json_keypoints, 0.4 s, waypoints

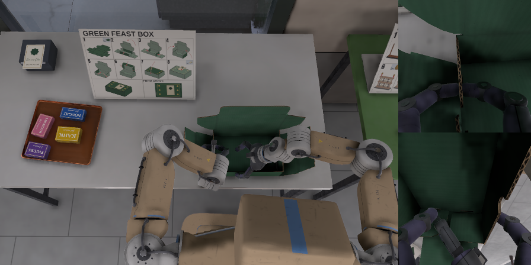R 366 25 74, 5 47 -88, -100 -1 -7, 78, tips 0 -47 146, 0 48 147. L 436 113 37, 71 -7 -70, -3 -100 7, 0, tips 0 2 128, 0 -13 129. Base. Camera 29 160 1297, 34 1 -94, 5 -100 1
{"right": {"points": [359.6, -31.7, 179.6, 414.8, 25.7, 77.4, 317.1, 24.4, 70.8], "thumb": [0.0, -46.8, 146.5], "index": [0.0, 47.7, 146.5]}, "left": {"points": [350.4, 121.8, 121.1, 435.3, 103.5, 37.7, 435.9, 123.4, 36.3], "thumb": [0.0, 1.9, 127.9], "index": [0.0, -13.0, 129.4]}, "base": [0.0, 0.0, 0.000]}

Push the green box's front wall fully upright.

{"right": {"points": [361.1, -31.7, 179.4, 408.6, 25.6, 76.7, 326.9, 24.7, 71.0], "thumb": [0.0, -47.0, 146.4], "index": [0.0, 39.9, 146.6]}, "left": {"points": [342.4, 125.3, 102.6, 434.0, 102.5, 27.9, 435.2, 122.7, 25.9], "thumb": [0.0, -12.2, 117.9], "index": [0.0, 10.9, 113.4]}, "base": [0.1, 0.0, 0.000]}
